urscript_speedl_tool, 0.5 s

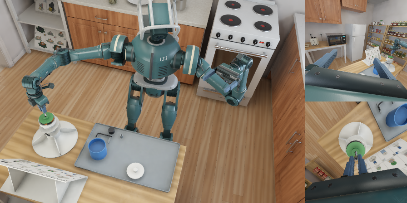R -540 1108 878, 0 100 1, 80 0 -60, 12. L 314 816 821, -75 7 -65, -64 17 75, 110. Base. Camera 1394, 3 76 65, 100 -4 0

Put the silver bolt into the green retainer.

speedl(in_tool([-0.006, -0.003, 0.018, 0.02, 0.00, 0.00]), a=5) # right
rq_move(255) # right
speedl(in_tool([0.000, 0.000, 0.000, 0.00, 0.00, 0.00]), a=5) # left
rq_move(0) # left
set_base([0.000, 0.000, 0.000])
